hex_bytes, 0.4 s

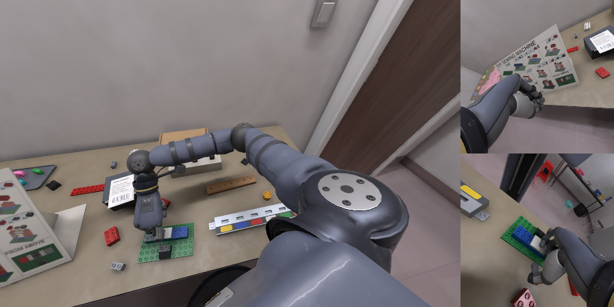R -215 523 183, 0 100 -1, 19 -1 -98, 23, tips 16 20 107, 17 73 105, 6 43 74, -10 41 66, -21 39 59. L -499 283 -64, 0 100 0, 67 0 -74, 0, tips 15 -41 124, 23 -50 125, 6 -49 125, -10 -41 60, -22 -40 55. Base. Head -42 46. Camera 549, 0 72 70, 100 0 0

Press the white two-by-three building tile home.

7FD7FD85A800800800BCF800800800806806814800800800800800800800800800800800800800800800FFF800800800800800800800800800800800800800800800800800800800800
